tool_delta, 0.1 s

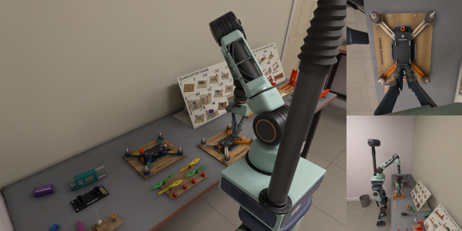R 312 768 1071, 0 100 0, -81 0 59, 9. Base. Camera 833, -1 53 85, 100 1 0

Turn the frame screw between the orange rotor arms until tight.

R502496500500500552499 B500500500
